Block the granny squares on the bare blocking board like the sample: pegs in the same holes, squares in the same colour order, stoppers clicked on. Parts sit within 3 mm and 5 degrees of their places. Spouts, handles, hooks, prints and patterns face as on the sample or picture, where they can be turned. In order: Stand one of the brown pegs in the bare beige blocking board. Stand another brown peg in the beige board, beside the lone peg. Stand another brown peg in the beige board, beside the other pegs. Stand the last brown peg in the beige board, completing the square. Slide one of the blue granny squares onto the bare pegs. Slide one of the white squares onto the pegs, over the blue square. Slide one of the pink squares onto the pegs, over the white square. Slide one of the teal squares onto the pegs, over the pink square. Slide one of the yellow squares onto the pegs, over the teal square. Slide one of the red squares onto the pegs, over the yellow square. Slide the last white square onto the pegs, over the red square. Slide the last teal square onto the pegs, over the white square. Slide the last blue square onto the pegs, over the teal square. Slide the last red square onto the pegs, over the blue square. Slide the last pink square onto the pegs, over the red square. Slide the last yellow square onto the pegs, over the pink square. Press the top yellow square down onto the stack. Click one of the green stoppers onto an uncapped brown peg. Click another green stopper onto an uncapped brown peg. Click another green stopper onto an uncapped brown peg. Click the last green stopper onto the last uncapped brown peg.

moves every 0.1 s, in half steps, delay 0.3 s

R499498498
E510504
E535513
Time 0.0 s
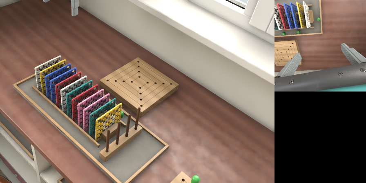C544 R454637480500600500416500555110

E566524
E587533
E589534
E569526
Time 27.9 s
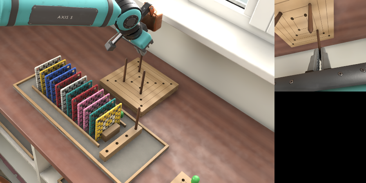C544 R523668473534586537426500567007

R500520500
R499518501
hold
hold
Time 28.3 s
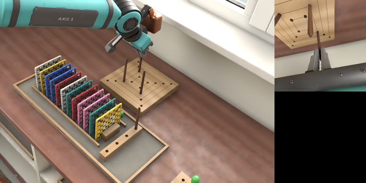C544 R524671473534587537426500567007

hold
R500504500
R499498499499500501518
hold
R499496499500500500500
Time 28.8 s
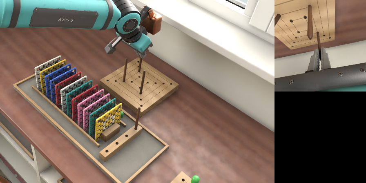C544 R524671473534586537426500567007

hold
R496492498
R497480500
R497462500
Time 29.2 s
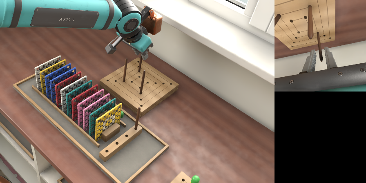C544 R524672473533587537426500567025

R497440497
R497428494
R495432483
R494452467
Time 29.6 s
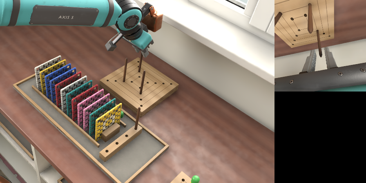C544 R524668473533587537426500567025

R493474439
R491488413
R488496392
R487500382
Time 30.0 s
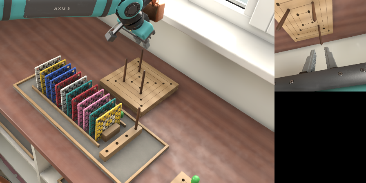C544 R523657469533587537426500567025

R487502376
R488502376
R488500376
R488500376
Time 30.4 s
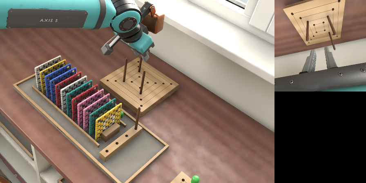C544 R522657450533587537426500567025

R488502376
R488506376
R489516383
R490526393
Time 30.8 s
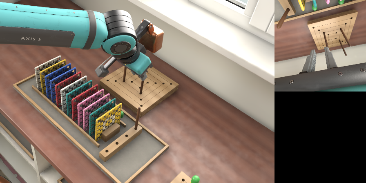C544 R520658428533586537426500567025

R490530417
R493526442
R496514469
hold
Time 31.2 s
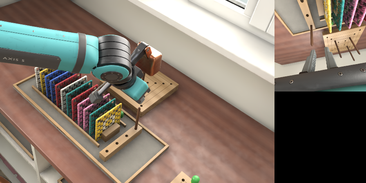C544 R518661407533586538426499567025

R497500497
hold
hold
hold
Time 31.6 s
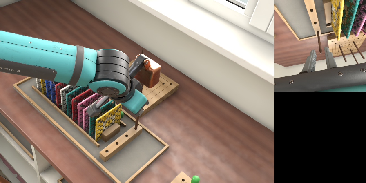C544 R518664402533587537426500567025

hold
R497496500
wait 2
R500506503
R504514507
R508526512
R512532513
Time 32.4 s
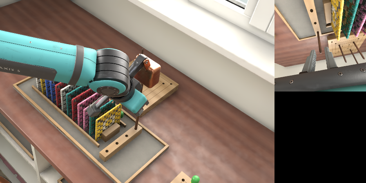C544 R518664402533587537426500567025

R511530512
R509524510
hold
hold
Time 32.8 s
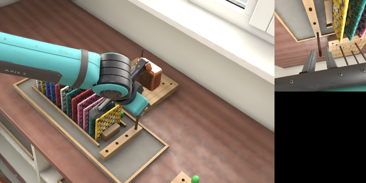C544 R520669404533587537426500567025

R497498500
R497498500501500499476
hold
hold
